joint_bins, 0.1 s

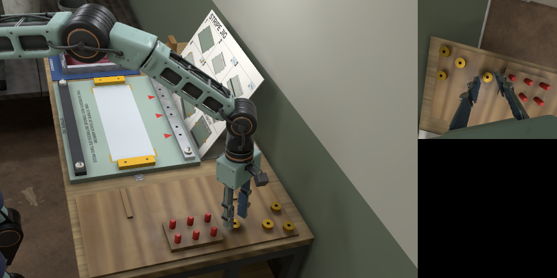R joints 25 70 0 50 -6 54 -142, 659 -313 53, 7 -12 -99, -86 -50 0, 42. Torso joints 429. Base. Camera 241 -1023 943, 32 71 -63, 94 -32 12

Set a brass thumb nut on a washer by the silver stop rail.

128 129 128 127 128 128 128 78 128 128 128 128
